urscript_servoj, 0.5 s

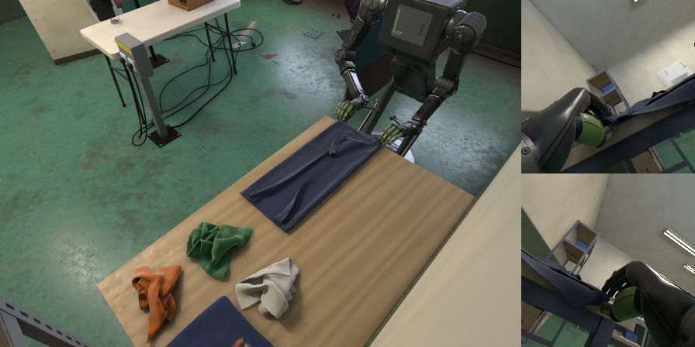R joints 10 20 -67 84 -102 -64 125, 453 -39 807, 92 14 -36, 36 0 93, 15, tips 15 32 125, 21 62 126, 4 62 126, -12 62 122, -28 65 109. L joints -17 -1 1 90 -16 35 18, 453 174 808, 92 -15 -36, -36 1 -93, 0, tips 16 -43 121, 21 -58 123, 4 -58 124, -13 -58 122, -28 -59 109. Torso joints 437. Base. Camera 1560 608 1849, -42 -50 -76, -73 69 -5
servoj([0.1746, 0.3528, -1.1642, 1.4634, -1.7742, -1.1217, 2.1870]) # right
rq_move(215) # right
set_thumb([0.015, 0.032, 0.125]) # right
set_index([0.021, 0.062, 0.126]) # right
set_middle([0.004, 0.062, 0.126]) # right
set_ring([-0.012, 0.062, 0.122]) # right
set_little([-0.028, 0.065, 0.109]) # right
servoj([-0.3014, -0.0223, 0.0231, 1.5695, -0.2800, 0.6045, 0.3116]) # left
rq_move(254) # left
set_thumb([0.016, -0.043, 0.121]) # left
set_index([0.021, -0.058, 0.123]) # left
set_middle([0.004, -0.058, 0.124]) # left
set_ring([-0.013, -0.058, 0.122]) # left
set_little([-0.028, -0.059, 0.109]) # left
set_torso([0.437])
set_base([0.000, 0.000, 0.0000])

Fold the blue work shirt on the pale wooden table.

servoj([0.1755, 0.3477, -1.1645, 1.4613, -1.7737, -1.1210, 2.1836]) # right
rq_move(255) # right
set_thumb([0.015, 0.042, 0.124]) # right
set_index([0.021, 0.050, 0.125]) # right
set_middle([0.004, 0.050, 0.125]) # right
set_ring([-0.012, 0.051, 0.121]) # right
set_little([-0.027, 0.056, 0.109]) # right
servoj([-0.3012, -0.0227, 0.0225, 1.5715, -0.2801, 0.6024, 0.3118]) # left
rq_move(255) # left
set_thumb([0.019, -0.064, 0.111]) # left
set_index([0.020, -0.046, 0.119]) # left
set_middle([0.005, -0.050, 0.122]) # left
set_ring([-0.013, -0.057, 0.122]) # left
set_little([-0.028, -0.057, 0.109]) # left
set_base([0.000, 0.000, -0.0001])
